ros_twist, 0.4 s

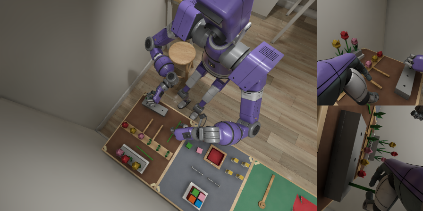R 458 -146 93, 68 -62 -39, 69 72 4, 6, tips 18 31 107, 19 60 108, 6 43 69, -10 41 61. L 446 125 166, -18 -47 -87, -93 36 0, 20, tips 15 -22 125, 15 -71 125, 6 -44 75, -10 -40 66. Base. Camera 601 190 998, -19 -26 -95, -74 67 -4

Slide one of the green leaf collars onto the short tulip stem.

right_twist: {linear: {x: -0.026, y: 0.027, z: 0.016}, angular: {x: 0.06, y: 0.04, z: -0.02}}
right_gripper: {position: 0.008}
right_thumb: {thumb_x: 0.000, thumb_y: 0.000, thumb_z: 0.000}
right_index: {index_x: -0.002, index_y: 0.004, index_z: 0.000}
right_middle: {middle_x: 0.000, middle_y: 0.000, middle_z: 0.006}
right_ring: {ring_x: 0.000, ring_y: -0.001, ring_z: 0.005}
left_twist: {linear: {x: 0.021, y: 0.013, z: -0.010}, angular: {x: 0.02, y: 0.07, z: 0.26}}
left_gripper: {position: 0.027}
left_thumb: {thumb_x: 0.000, thumb_y: 0.012, thumb_z: 0.001}
left_index: {index_x: 0.001, index_y: -0.014, index_z: 0.000}
left_middle: {middle_x: 0.000, middle_y: 0.000, middle_z: 0.000}
left_ring: {ring_x: 0.000, ring_y: 0.000, ring_z: 0.000}
cmd_vel: {linear: {x: 0.000, y: 0.000}, angular: {z: 0.000}}
